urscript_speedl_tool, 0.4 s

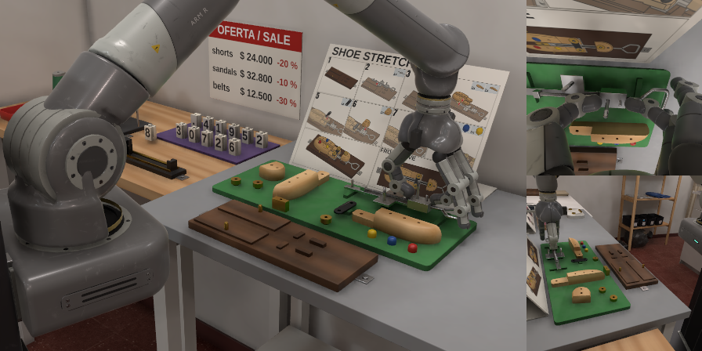R 307 501 1080, 0 100 0, 77 0 -64, 33, tips 0 -31 159, 30 96 175, 0 26 160, -30 96 175. Camera 547, 0 39 92, 100 -1 0

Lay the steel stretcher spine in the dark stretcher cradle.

speedl(in_tool([-0.147, -0.047, -0.082, 0.00, 0.00, 0.00]), a=5)
rq_move(224)
set_thumb([0.000, 0.000, 0.000])
set_index([0.000, 0.000, 0.000])
set_middle([0.000, 0.000, 0.004])
set_ring([0.000, 0.000, 0.000])
